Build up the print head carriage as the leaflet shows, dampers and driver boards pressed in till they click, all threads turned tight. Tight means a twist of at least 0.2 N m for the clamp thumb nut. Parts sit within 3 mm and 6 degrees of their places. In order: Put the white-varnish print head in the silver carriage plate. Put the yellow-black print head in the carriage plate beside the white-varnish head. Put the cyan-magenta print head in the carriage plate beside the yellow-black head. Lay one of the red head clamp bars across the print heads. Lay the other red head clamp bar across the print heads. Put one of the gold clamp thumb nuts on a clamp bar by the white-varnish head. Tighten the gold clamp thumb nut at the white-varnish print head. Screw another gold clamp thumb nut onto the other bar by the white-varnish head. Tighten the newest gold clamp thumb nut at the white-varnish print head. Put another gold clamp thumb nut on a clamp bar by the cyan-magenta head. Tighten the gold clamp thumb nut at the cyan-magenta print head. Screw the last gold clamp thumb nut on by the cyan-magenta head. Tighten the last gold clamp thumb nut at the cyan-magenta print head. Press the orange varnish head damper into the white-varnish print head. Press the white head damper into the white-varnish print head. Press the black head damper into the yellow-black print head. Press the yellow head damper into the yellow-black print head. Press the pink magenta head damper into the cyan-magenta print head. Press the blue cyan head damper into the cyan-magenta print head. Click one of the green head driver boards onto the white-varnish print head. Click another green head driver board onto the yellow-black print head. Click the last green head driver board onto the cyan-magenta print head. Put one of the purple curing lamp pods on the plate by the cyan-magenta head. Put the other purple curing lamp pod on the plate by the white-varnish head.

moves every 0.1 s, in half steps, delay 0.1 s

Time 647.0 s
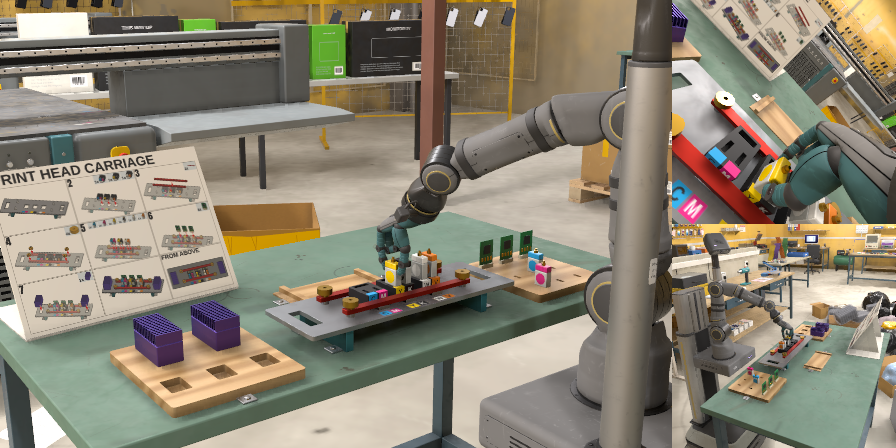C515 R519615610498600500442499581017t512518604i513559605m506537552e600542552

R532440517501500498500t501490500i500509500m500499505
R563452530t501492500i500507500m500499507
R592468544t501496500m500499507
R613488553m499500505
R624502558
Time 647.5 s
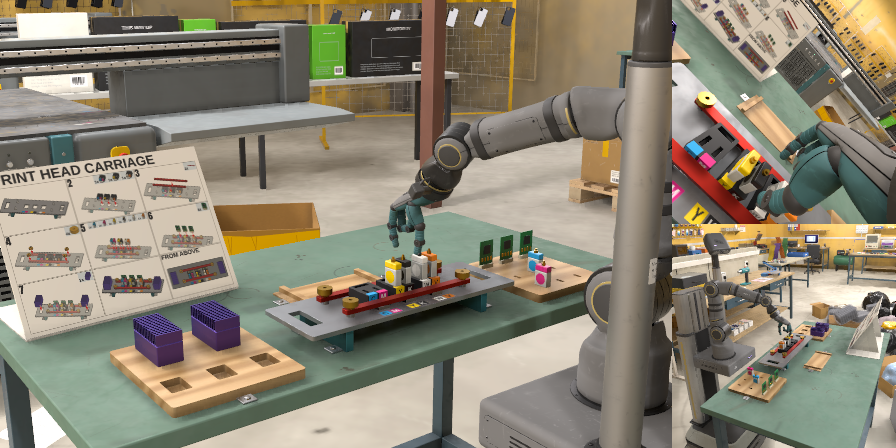C515 R527606614499600500442499581029t512510604i513567605m506536559e606542548

R628512559498500499500t500501500
R630516561m500500501
R631518562
R630520563500500497500
R630520563
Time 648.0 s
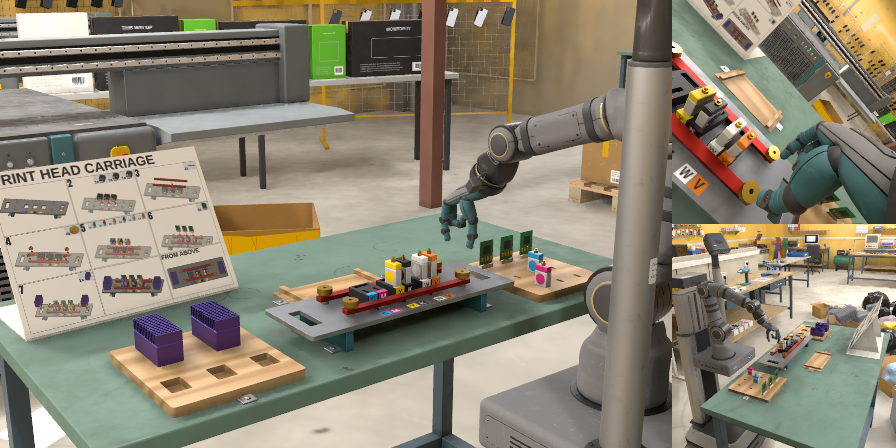C515 R552607626499600500442500581029t513511604i513568605m505536562e614543544

R629520562
R630522561
R628528559
R621538556
R609548552
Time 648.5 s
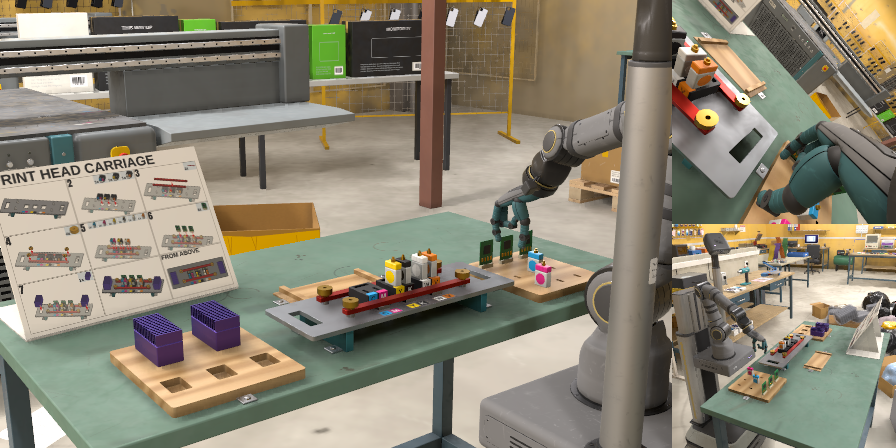C515 R577611638499600499442500581029t513511604i513568605m505536562e618544546

R583554540
R555554527e488496539
R529544515e492498527
R514532508
hold
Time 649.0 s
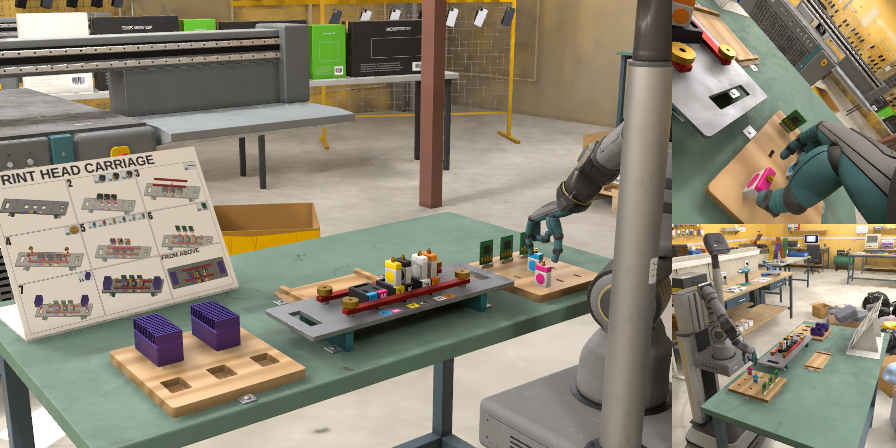C515 R593621645500600499441500581029t513511604i513568605m505536562e616543554

hold
hold
hold
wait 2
R497512500t500503500i500497500
R496522499t500505500i500495500
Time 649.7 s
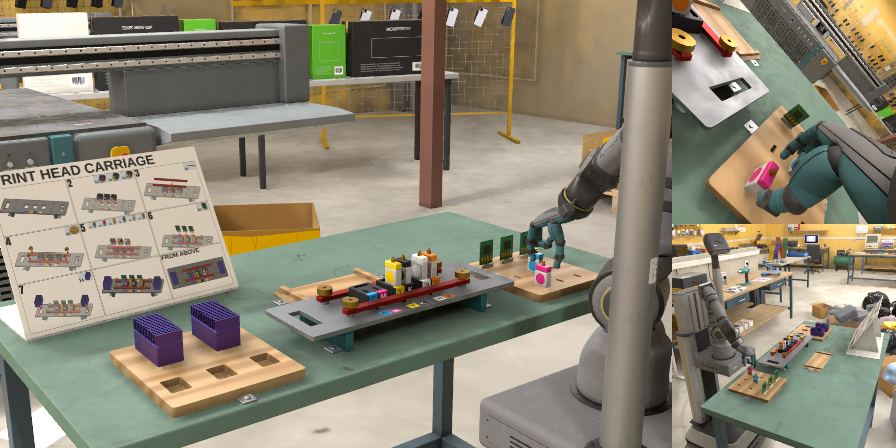C515 R594623645500600500442500581029t513511604i513568605m505536562e615543555

R494530501i500495500
R497528500500502500500t500504500i500495500
R499520502t500504500i500495500
Rt500504500i500495500
Rt500504500i500495500
